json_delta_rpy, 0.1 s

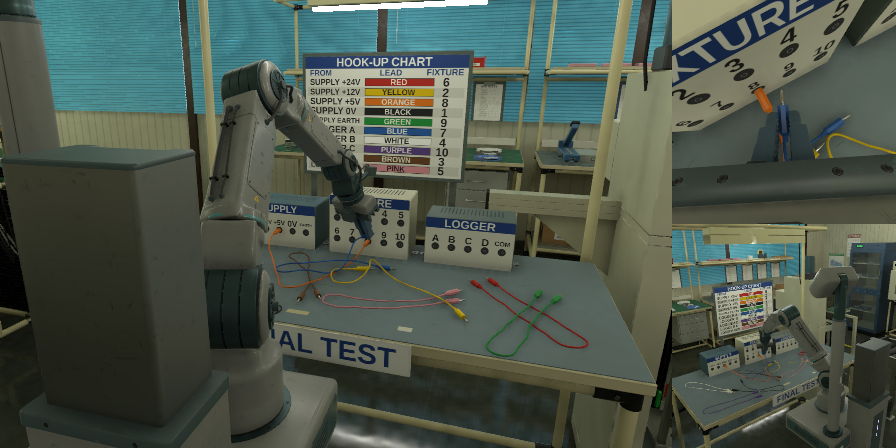R 707 -58 86, 44 -22 -87, -44 -90 0, 10. Base. Camera -499 -311 466, 93 26 -28, 27 -96 0

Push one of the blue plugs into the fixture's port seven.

{"arm": {"position": {"x": 2.4, "y": 16.0, "z": -4.7}, "rotation": {"roll": 0.1, "pitch": 0.0, "yaw": 7.0}, "grip": 0.00}}
